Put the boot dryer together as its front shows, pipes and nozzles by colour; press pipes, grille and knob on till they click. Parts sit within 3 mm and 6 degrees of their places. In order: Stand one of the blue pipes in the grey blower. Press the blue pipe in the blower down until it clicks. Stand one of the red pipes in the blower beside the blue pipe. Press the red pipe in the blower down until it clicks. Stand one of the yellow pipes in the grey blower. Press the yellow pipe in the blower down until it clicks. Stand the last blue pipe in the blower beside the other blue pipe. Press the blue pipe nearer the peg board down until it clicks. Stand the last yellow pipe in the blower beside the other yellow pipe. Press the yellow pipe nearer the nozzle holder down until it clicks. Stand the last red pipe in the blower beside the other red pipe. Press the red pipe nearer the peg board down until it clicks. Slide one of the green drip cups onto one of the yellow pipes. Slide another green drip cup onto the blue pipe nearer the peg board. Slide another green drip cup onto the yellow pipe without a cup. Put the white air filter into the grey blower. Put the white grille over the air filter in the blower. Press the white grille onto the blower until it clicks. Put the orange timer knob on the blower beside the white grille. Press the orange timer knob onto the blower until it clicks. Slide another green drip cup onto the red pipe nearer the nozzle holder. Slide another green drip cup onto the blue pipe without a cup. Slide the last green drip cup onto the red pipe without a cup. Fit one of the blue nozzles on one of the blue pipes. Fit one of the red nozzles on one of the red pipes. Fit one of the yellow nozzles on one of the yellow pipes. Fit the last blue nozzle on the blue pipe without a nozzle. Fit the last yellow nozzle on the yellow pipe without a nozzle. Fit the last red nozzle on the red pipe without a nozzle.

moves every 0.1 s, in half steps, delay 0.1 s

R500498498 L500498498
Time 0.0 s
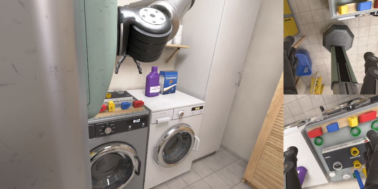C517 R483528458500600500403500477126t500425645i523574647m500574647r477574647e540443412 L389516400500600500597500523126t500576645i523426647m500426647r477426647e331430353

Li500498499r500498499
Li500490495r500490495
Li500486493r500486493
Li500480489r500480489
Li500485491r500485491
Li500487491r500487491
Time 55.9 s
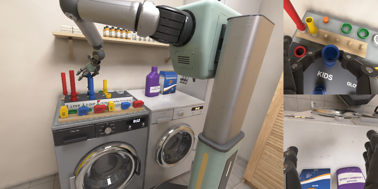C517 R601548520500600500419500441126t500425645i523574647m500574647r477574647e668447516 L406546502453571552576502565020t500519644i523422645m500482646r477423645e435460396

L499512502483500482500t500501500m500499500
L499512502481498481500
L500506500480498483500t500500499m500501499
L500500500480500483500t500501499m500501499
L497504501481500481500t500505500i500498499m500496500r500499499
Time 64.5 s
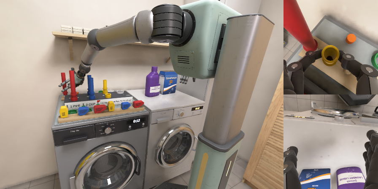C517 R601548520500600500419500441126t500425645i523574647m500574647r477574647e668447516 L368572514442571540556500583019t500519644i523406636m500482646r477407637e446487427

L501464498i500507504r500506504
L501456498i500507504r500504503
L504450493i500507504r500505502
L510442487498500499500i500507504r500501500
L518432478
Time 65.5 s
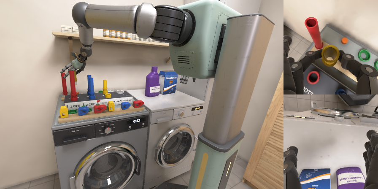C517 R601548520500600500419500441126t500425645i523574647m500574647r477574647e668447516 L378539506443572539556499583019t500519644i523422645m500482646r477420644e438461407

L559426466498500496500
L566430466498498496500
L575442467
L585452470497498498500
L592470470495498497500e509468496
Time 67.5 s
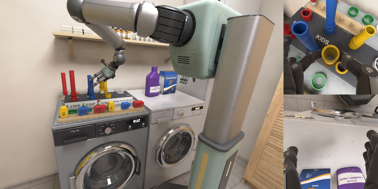C517 R601548520500600500419500441126t500425645i523574647m500574647r477574647e668447516 L433550485442571540556500583019t500519644i523422645m500482646r477422645e437461405

hold
hold
hold
L501496498
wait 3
L511500505
L522502514499500502500
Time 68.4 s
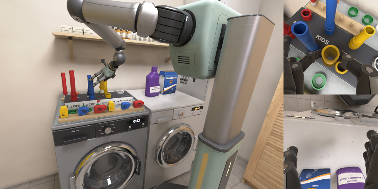C517 R601548520500600500419500441126t500425645i523574647m500574647r477574647e668447516 L433550485442571540556500583019t500519644i523422645m500482646r477422645e437460405

L529502518
L529502518497498501500
L524502515
L521502511499500502500
L517502506
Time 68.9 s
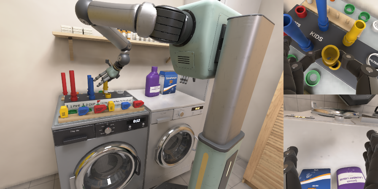C517 R601548520500600500419500441126t500425645i523574647m500574647r477574647e668447516 L440551490441571538556501583019t500519644i523422645m500482646r477422645e441461416

L513502506
L510502504
L506502501
L503506499
L499510497
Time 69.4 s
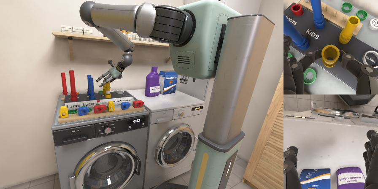C517 R601548520500600500419500441126t500425645i523574647m500574647r477574647e668447516 L443552492441571538556502583019t500519644i523422645m500482646r477422645e443462420

L499516497t500472487m500543473
L500518496
L500512496
hold
hold
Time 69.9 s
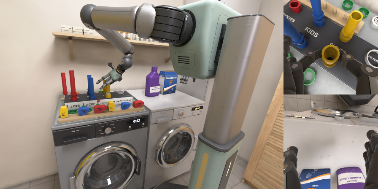C517 R601548520500600500419500441126t500425645i523574647m500574647r477574647e668447516 L443556492441571538556502583019t500519644i523422645m500482646r477422645e443464421

hold
L499506497494496487500t500485494m500524489
L498512499489492472500t500500499m500501500
L496512500488490467500t500501500m500500501
L496510500488490467500m500501500e493496484
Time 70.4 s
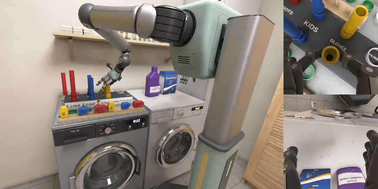C517 R601548520500600500419500441126t500425645i523574647m500574647r477574647e668447516 L443558492449580532553499585023t500520644i523422645m500480646r477422645e441464419

L497504501487490468500t500500499m500501499
L497500501487490468500t500501500m500500499
L498514499487488468500t500504500i500498499m500496499r500498499
L498530499485488467500t500510501i500487493m500491500r500487493
L499544502484488469500t500513500i500483490m500488500r500481489
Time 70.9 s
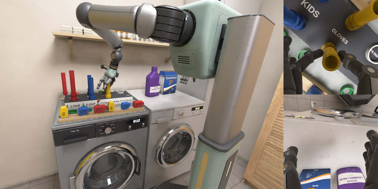C517 R601548520500600500419500441126t500425645i523574647m500574647r477574647e668447516 L443562492473595517543496590028t500523644i523421645m500477646r477421645e440464416

L499550502483490471500t500514501i500483489m500488501r500482488
L500550500483490471500t500511500i500488491m500490500r500488491
L498542499485488474500i500492493m500494500r500492494
L499534497491492485500t500504500i500495496r500495496
L500528496497498493500i500497497
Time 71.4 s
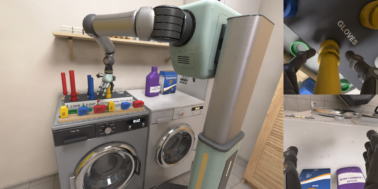C517 R601548520500600500419500441126t500425645i523574647m500574647r477574647e668447516 L443575493499600500532500595058t500538645i523400631m500463646r477399631e443473424

L500526496
L500530496i500499499
L499540494
L498546492
L498548492
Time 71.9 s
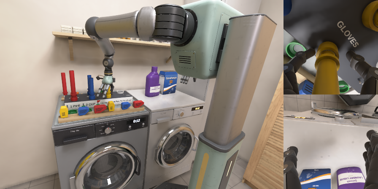C517 R602548519500600500419500441126t500425645i523574647m500574647r477574647e668447517 L443577494500600502532499595059t500539645i523397629m500462646r477398630e445476426

hold
hold
L499518490t500498500m500502500
L499488487t500495500m500505500
L498456492t500491500m500508500
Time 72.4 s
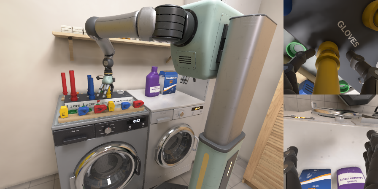C517 R601548520500600500419500441126t500425645i523574647m500574647r477574647e667447517 L443577493500600501532499595058t500539645i523397629m500463646r477398630e444476426

L500430493t500489500m500510500
L504430490t500488500m500512500
L504450490t500488500m500512500e503460499
L500474496t500488500m500512500e506470506
L498488499t500494500m500505500e506482509
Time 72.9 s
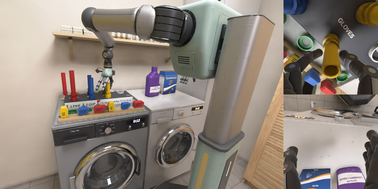C517 R601548520500600500419500441126t500425645i523574647m500574647r477574647e668448516 L443563492500600500532500595028t500524645i523397629m500478646r477398630e443467423

L498494499t500497499i500503503m500504499r500502502
L498490499i500506505m500504498r500505504
L499482497t500495499i500506505m500507498
L500480496i500505504r500504503
L502486497i500505504m500507498r500505504
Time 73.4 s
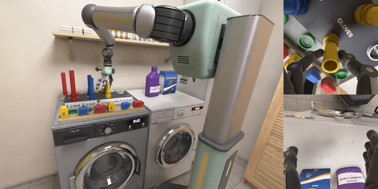C517 R601548520500600500419500441126t500425645i523574647m500574647r477574647e668447516 L443560492500600500532500595024t500522645i523402633m500480647r477403633e444463423

Li500505504r500506504
L501496498t500495498
Li500502501
Lt500497499i500500499m500505499
L501496498500498500500t500499500i500499499m500502500r500499500
Lt500501500m500500499r500499499
